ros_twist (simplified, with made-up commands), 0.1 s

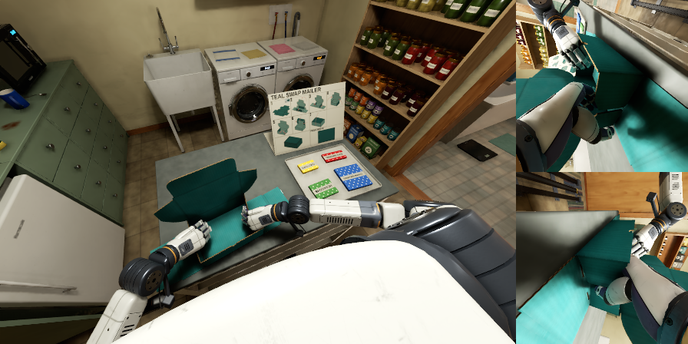R 390 -105 32, 73 20 -66, -27 96 -2, 0, tips 16 41 123, 21 54 125, 6 51 125, -12 47 121, -28 50 109. L 386 105 43, 63 2 -78, -3 100 0, 50, tips 15 -14 124, 21 -79 125, 4 -80 125, -13 -80 121, -27 -82 110. Base. Head -23 53. Camera 117 -29 683, 56 -23 -80, -39 -92 0

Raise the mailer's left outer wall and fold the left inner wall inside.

right_twist: {linear: {x: -0.004, y: -0.001, z: -0.017}, angular: {x: 0.00, y: 0.00, z: 0.00}}
right_gripper: {position: 0.000}
right_thumb: {thumb_x: 0.000, thumb_y: 0.000, thumb_z: 0.000}
right_index: {index_x: 0.000, index_y: 0.000, index_z: 0.000}
right_middle: {middle_x: 0.000, middle_y: 0.000, middle_z: 0.000}
right_ring: {ring_x: 0.000, ring_y: 0.000, ring_z: 0.000}
right_little: {little_x: 0.000, little_y: 0.000, little_z: 0.000}
left_twist: {linear: {x: -0.081, y: -0.003, z: 0.101}, angular: {x: 0.00, y: 0.00, z: 0.00}}
left_gripper: {position: 0.050}
left_thumb: {thumb_x: 0.000, thumb_y: 0.000, thumb_z: 0.000}
left_index: {index_x: 0.000, index_y: 0.000, index_z: 0.000}
left_middle: {middle_x: 0.000, middle_y: 0.000, middle_z: 0.000}
left_ring: {ring_x: 0.000, ring_y: 0.000, ring_z: 0.000}
left_little: {little_x: 0.000, little_y: 0.000, little_z: 0.000}
cmd_vel: {linear: {x: 0.000, y: 0.000}, angular: {z: 0.00}}
head: {pan: 0.00, tilt: 0.00}
